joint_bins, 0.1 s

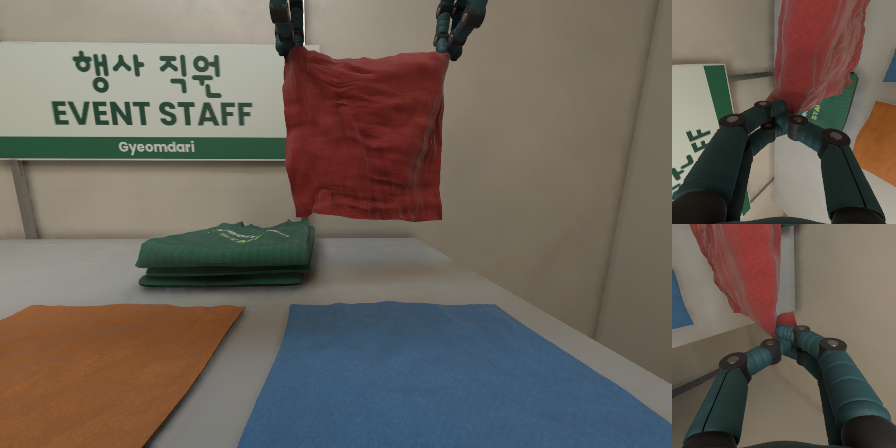R joints 136 73 -63 109 85 -96 66, 548 -167 1162, 64 0 -77, 77 0 64, 0, tips 0 1 141, 12 -1 143, -12 2 144. L joints 141 57 -66 103 -97 100 -104, 544 67 1165, 65 0 -76, -76 0 -65, 0, tips 0 -1 141, 12 -3 146, -12 3 142. Torso joints 376. Base. Head 0 9. Camera 187 0 959, 99 0 -15, 0 -100 0

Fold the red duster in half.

128 127 128 128 128 128 128 0 128 128 128 128 128 128 128 128 128 128 129 128 129 128 128 128 0 128 128 128 128 128 128 128 128 128 128 127 130 128 128 128
